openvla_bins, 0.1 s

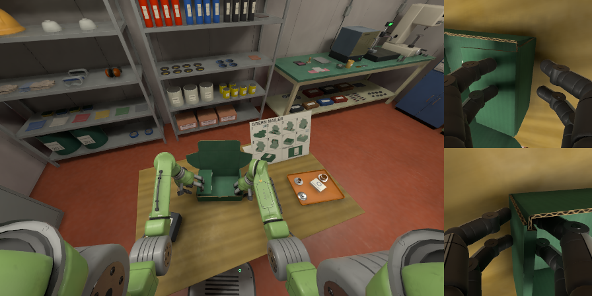R 105 247 822, -20 63 75, -98 -11 -17, 7, tips 19 -13 144, 18 9 143, -18 9 143, -18 -13 144. L -136 209 775, 37 60 70, -93 26 27, 49, tips 18 33 147, 18 -32 146, -18 -33 146, -18 33 147. Base. Camera 812, 0 -65 -76

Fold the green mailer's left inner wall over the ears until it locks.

128 128 128 128 128 128 0 128 128 128 128 128 128 128 128 128 128 128 128 133 128 128 128 128 128 103 128 128 128 128 128 128 128 128 128 128 128 128 128 128 128
